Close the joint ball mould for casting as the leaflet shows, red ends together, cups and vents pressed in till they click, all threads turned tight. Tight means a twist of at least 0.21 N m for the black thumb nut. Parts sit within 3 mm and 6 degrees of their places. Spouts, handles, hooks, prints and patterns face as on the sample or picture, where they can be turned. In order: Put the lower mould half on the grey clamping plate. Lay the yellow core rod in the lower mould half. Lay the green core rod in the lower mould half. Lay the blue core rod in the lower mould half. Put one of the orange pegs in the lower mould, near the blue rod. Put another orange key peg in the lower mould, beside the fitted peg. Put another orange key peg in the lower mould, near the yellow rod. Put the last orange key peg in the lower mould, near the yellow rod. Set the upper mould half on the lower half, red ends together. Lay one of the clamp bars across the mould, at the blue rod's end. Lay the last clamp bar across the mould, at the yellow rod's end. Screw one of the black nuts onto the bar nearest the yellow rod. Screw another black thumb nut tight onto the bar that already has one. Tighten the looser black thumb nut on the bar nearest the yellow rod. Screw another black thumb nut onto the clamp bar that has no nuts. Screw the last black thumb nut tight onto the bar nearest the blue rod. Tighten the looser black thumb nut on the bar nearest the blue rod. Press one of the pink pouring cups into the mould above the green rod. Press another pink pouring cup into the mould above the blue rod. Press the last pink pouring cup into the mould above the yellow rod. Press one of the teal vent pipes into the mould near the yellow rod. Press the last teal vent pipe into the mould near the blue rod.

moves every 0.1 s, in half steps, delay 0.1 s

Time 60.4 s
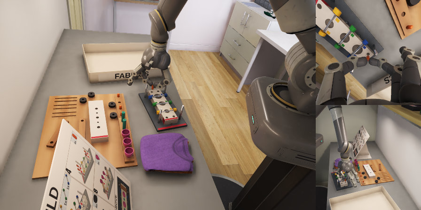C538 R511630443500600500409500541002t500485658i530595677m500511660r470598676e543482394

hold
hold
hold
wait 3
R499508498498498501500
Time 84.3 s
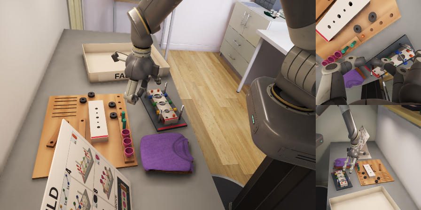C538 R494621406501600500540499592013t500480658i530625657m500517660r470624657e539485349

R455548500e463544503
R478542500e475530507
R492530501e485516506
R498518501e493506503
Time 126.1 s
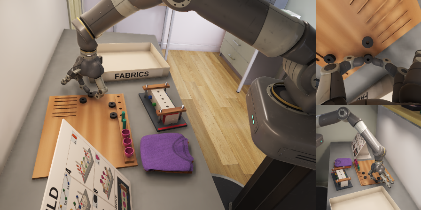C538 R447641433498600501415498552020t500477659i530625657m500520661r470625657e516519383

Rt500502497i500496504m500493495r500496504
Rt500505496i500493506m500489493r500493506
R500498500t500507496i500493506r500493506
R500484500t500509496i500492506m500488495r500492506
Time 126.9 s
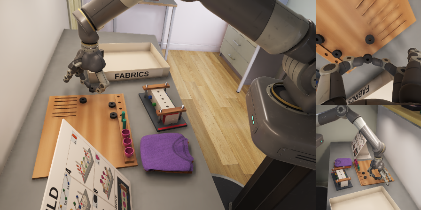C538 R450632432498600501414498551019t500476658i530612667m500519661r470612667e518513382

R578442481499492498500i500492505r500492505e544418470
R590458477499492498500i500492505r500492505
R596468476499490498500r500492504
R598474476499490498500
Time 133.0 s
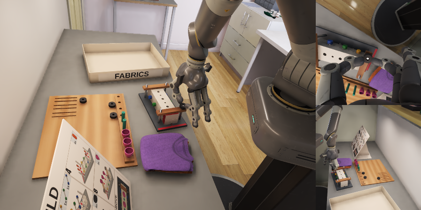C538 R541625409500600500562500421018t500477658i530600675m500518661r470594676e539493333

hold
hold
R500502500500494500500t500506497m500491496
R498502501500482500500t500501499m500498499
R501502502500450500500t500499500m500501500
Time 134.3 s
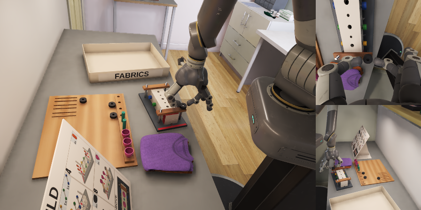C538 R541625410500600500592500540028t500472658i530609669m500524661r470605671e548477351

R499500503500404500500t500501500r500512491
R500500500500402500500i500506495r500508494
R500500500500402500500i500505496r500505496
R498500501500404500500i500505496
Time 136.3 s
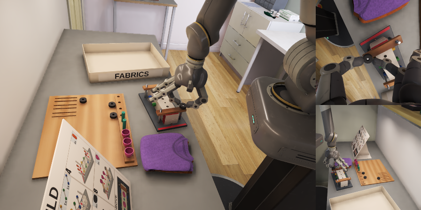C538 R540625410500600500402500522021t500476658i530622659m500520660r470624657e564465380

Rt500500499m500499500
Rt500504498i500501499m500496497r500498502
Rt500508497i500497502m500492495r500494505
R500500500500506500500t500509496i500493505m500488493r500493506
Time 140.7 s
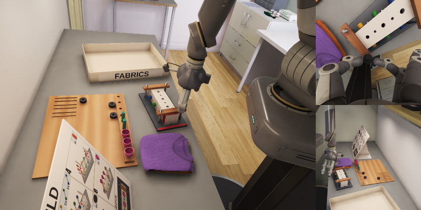C538 R541626410500600500522500598027t500474658i530621660m500524661r470622660e555470364

R498500501500404500500i500503497e517490532
R500500500500404500500
R499500498500404500500
R500500500500404500500
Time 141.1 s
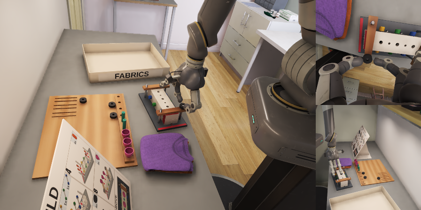C538 R540625410500600500449500586027t500474658i530625657m500524661r470625657e560467372

R500500500497404499500
R499500498499410498500
R499500498500446500500
hold
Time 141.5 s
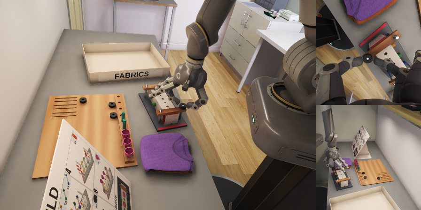C538 R540626410500600500404500529027t500474658i530625657m500524661r470625657e563465379

R501500502500500500500
hold
Rt500504500m500495500
Rt500505500m500494500
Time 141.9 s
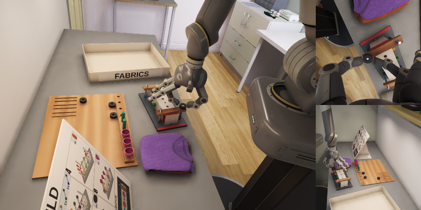C538 R540626410500600500402500522027t500474658i530625657m500524661r470625657e564465379

hold
Rt500499499m500494499
Rt500501498i500499501m500497498r500499501
Rt500504497i500494505m500492496r500495505
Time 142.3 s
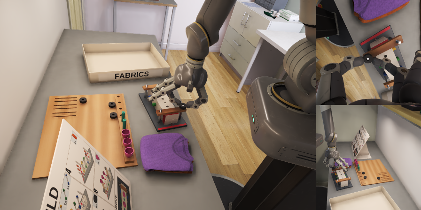C538 R540625410500600500402500522020t500476659i530625657m500519661r470625657e564465379

R500500500t500508496i500493506m500488494r500493506
Rt500509496i500493506m500487493r500493506
R500500500500506500500t500510496i500492506m500486493r500492506
R500500500500542500500i500492506r500492506
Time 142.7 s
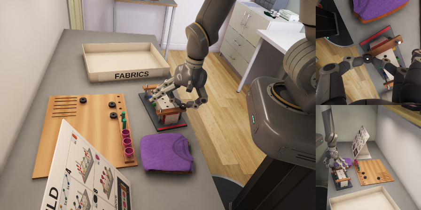C538 R540626410500600500403500522020t500475658i530619662m500519660r470619662e563465379

R500500500500580500500t500510495i500492506r500492506e486506473
R500500500500596500500i500492505r500492505
R500500500500598500500i500492505r500492505
R500500500500598500500i500492505r500493505
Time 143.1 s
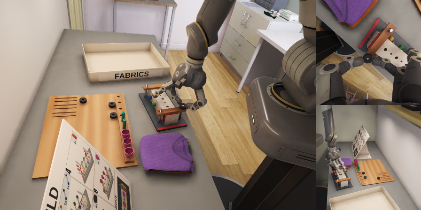C538 R540626410500600500426500567020t500476658i530610668m500519661r470610668e561466375

R500500500500598500500i500492505r500492504
R500500500500598500500i500493504r500495503e478514459
R500500500502598499500i500496502r500500499
R500500500502598499500r500498501
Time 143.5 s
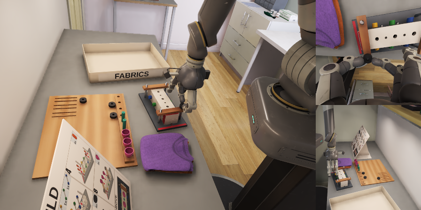C538 R541626410500600499493501600020t500476659i530601674m500519661r470601674e557469368

R500500500500598500500
R500500500500598500500i500498500r500495502
R499500498500598500500
R499500498500600500500i500497501
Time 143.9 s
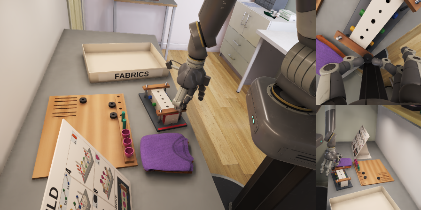C538 R541626410500600500564500577020t500476659i530598675m500519661r470599675e552473358

R500500500500598500500i500498501r500497501
R500500500500598500500
R500500500500598500500e468544444
R498500501499598498500
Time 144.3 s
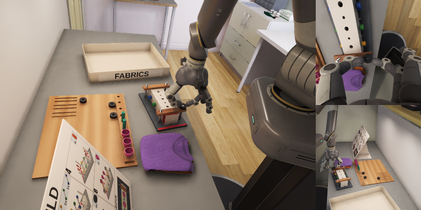C538 R541626409499600500599501511020t500476659i530595676m500519661r470595676e546479348

R498500501499598498500
R498500501500598500500
R500500500500592500500
R500500500500556500500
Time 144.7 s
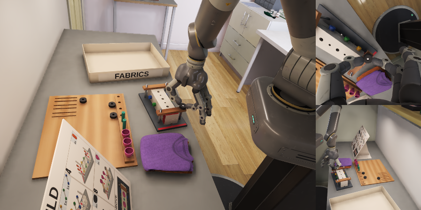C538 R541626409500600500580500440020t500476659i530595676m500519661r470595676e540490336

R500500500500518500500
hold
hold
R500500500500494500500t500507496m500488494
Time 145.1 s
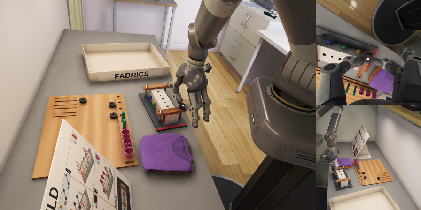C538 R541626409500600500562500421019t500476659i530595676m500519661r470595676e538494333

R500500500500484500500t500502499m500496498
R501500502500452500500t500499500m500501500
R501500502500418500500t500498500m500502500
R501500502500404500500t500496500m500504500
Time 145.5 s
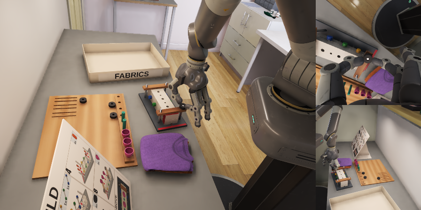C538 R541626409500600500575500434020t500476659i530595676m500519661r470595676e539491335

R501500502502402499500m500504500
R501500502502402499500t500498500i500514492m500504500r500514493
R500500500500404500500i500520489m500502499r500520489
R501500502500404500500i500522486r500522486
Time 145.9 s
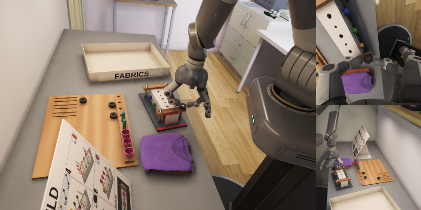C538 R541626410500600500600500503027t500473658i530597675m500523661r470596675e544482345

R501500502500402500500t500501499i500517488r500516489
R500500500500402500500i500511491r500512491
R498498501500404500500t500501500i500507494r500508494
R498498501500404500500i500504497
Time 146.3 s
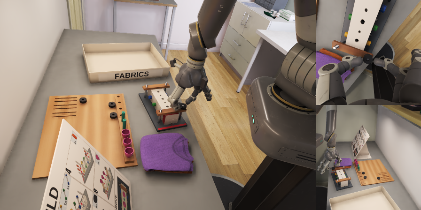C538 R541626410500600500570500571027t500473658i530620660m500524660r470620661e550474356

R500500500500404500500
R500500500500404500500i500501499r500501499
R498500501499404498500
R498500501499404498500
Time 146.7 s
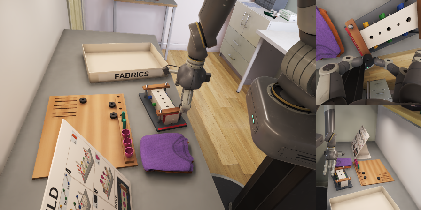C538 R541626410500600500503500600027t500474658i530625657m500524660r470624657e556469366

R499500498500404500500i500504496
R500500500500402500500i500505496
R500500500500402500500
R497500499498404501500
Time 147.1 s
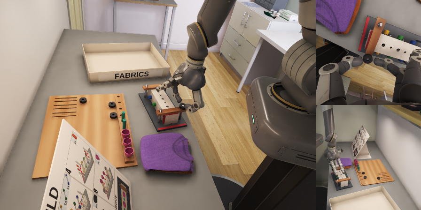C538 R540626410500600500433500574027t500474658i530622660m500524660r470624658e560467374

R499498498500412500500i500501499
R500498500500446500500
R500500500
hold
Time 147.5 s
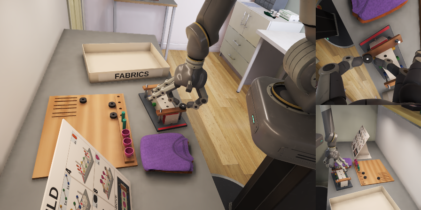C538 R540626410500600500402500522027t500474658i530625657m500524660r470623658e564465379

hold
R500500500500500500500t500504500m500496500
Rt500505500m500495500
Rm500495500
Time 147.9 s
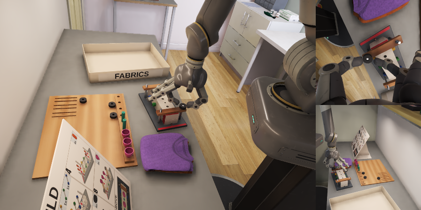C538 R540626410500600500402500522026t500474658i530625657m500524660r470623658e564465380

Rt500499500m500495500
Rm500495500
Rm500495500
Rt500501499m500499500
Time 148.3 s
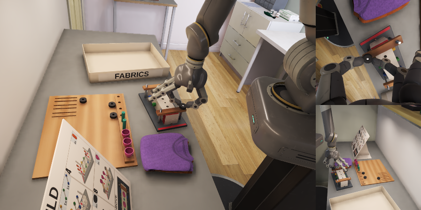C538 R540626410500600500402500522019t500476659i530625657m500518660r470623658e564465380

R502500499t500505498i500497502m500496497r500499500
Rt500508496i500494506m500491494r500496503
Rt500509495i500493506m500487492r500492506
R500500500500508500500t500508496i500492506r500493506
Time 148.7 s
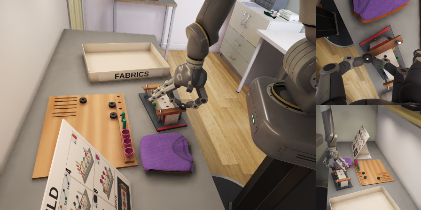C538 R540626410500600500402500522018t500476658i530621660m500518660r470618663e564465380

R500500500500542500500t500509496i500492506m500485493r500495504e490504480
R501500502500580500500i500492506r500497502
R500500500500596500500i500492505r500497502
R502500499500598500500i500492505m500486492
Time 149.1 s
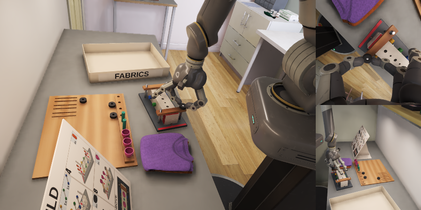C538 R540626410500600500420500560018t500476658i530612667m500517660r470610669e562466376

R502500499500598500500i500492505r500498501
R502500499500598500500i500492505r500497502
R502500499500598500500i500492505
R501500497500598500500i500493503r500497502e475516456
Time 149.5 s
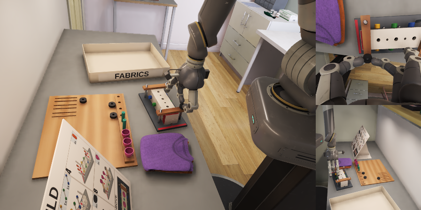C538 R541626410500600500483500599018t500476658i530603673m500517661r470607671e558468370

R499500498500598500500
R499500498500598500500i500497501r500499500
R499500498500598500500i500497501m500485492
R499500498500598500500r500499500
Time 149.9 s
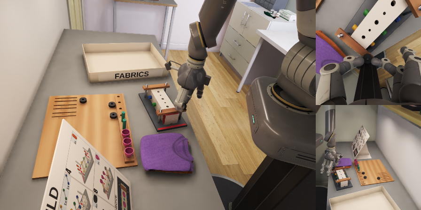C538 R541626410499600500556500583018t500477659i530597675m500518661r470604672e553472361

R499500498499598498500r500496502
R499500498499598498500
R499500498500598500500r500495503
R497500499500598500500
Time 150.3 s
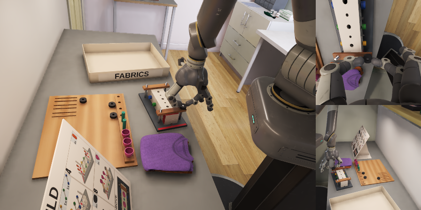C538 R541626410500600500598500520018t500477659i530595676m500518661r470602673e547478350

R497500499500598500500
R497500499500598500500
R497500499500598500500
R497500499500590500500
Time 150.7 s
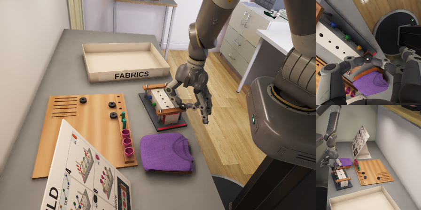C538 R541626409500600500585500447018t500477659i530595676m500518661r470599675e542487339

R498500501500556500500
hold
hold
hold
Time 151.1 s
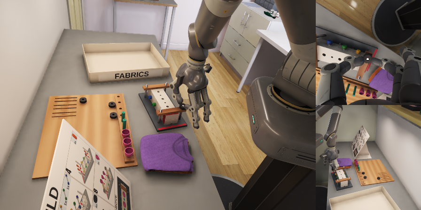C538 R541626409500600500562500421018t500477659i530595676m500518661r470599675e539493333

R500500500500500500500
hold
hold
hold
R498500501499492498500t500505497m500491495
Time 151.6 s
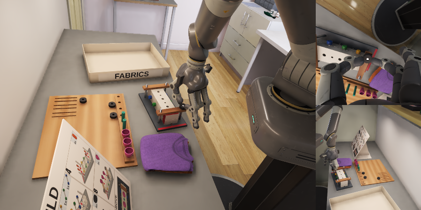C538 R541626409499600500561501421018t500477659i530595676m500518661r470599675e539493333

R498500501499482498500t500501499m500498499
R499500503500450500500t500499500m500501500
R501500502500418500500t500497500m500503500
R501502502500402500500t500495501m500503500
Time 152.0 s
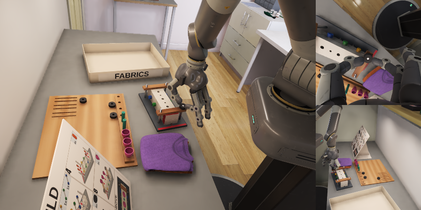C538 R541626409500600500580500440019t500477658i530595676m500519661r470599675e540491335

R501502502500400500500t500495500i500506498m500505499r500505497
R501500502500404500500t500498499i500517491m500505499r500514491
R503500501500404500500t500500499i500520489m500503499r500515491
R501500502500404500500i500516490m500501500r500515490
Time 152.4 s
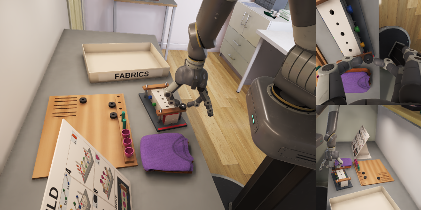C538 R541626410500600500599500511028t500473658i530604672m500524660r470606671e544481346

R501498502500404500500t500501500i500515489r500513490
R500498500500404500500i500510492m500499500r500507494
R500500500500404500500i500508493
R498500501500404500500r500505496
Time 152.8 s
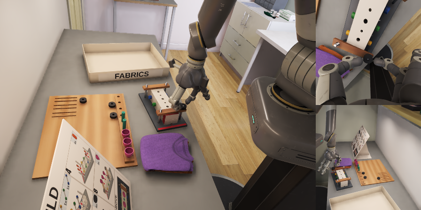C538 R541626410500600500565500576027t500474658i530622660m500524660r470618663e550474357

R498500501500406500500
R500500500500406500500r500505496
R500500500500404500500r500505496
R498500501500404500500
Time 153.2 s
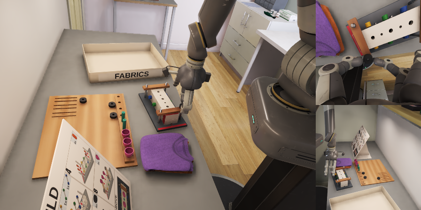C538 R541626410500600500496500600027t500474658i530624657m500524660r470622660e556469366

R498498501500406500500
R500498500500406500500r500502498
R500500500500412500500
R500500500500446500500
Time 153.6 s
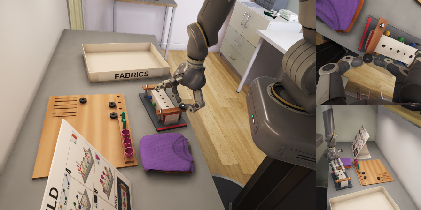C538 R540626410500600500430500571027t500474658i530624657m500524660r470623659e560467374

R500500500500482500500
Rr500503497
hold
R500500500t500504500m500496500r500502498
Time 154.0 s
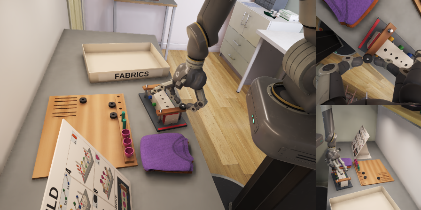C538 R540626410500600500419500559027t500474658i530624657m500524660r470623659e562466377

Rt500505500m500495500
Rm500495500
Rt500499500m500495500
Rm500495500
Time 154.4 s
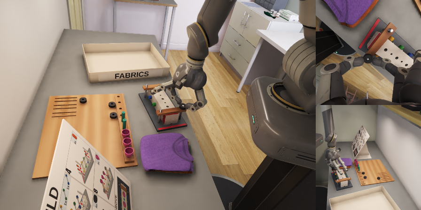C538 R541626410500600500420500559020t500477658i530624657m500520660r470622660e562466376

Rt500501499m500497499
Rt500505497i500495505m500493496r500499500
Rt500509496i500493506m500489494r500496504
R500500500500508500500i500493506m500488493r500493506
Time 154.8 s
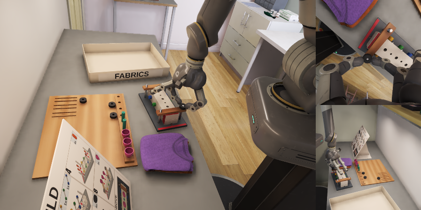C538 R540626410500600500420500559019t500476658i530623658m500518660r470620661e562466376

R500500500500542500500t500510496i500490508m500486493r500493505e488506481
R500500500500578500500i500493505r500493505
R500500500500596500500i500495503r500493505
R500502500500600500500i500497502m500486492r500493505
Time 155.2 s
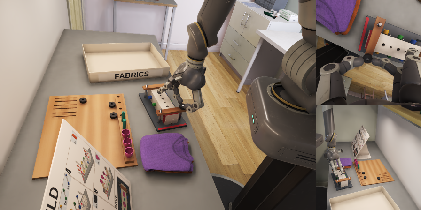C538 R540626410500600500450500587019t500476658i530610669m500518661r470612668e560467373

R500502500500598500500
R502502499500596500500r500497502
R502502499500596500500r500501499e474520454
R500502500500598500500
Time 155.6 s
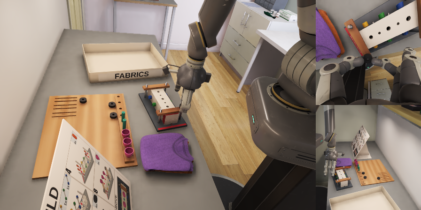C538 R541626410500600500523501597019t500476658i530605672m500518661r470606672e555469366

R499502498502598499500r500501499
R499502498500598500500r500497501
R499502498500598500500
R499502498500598500500m500485492r500495503
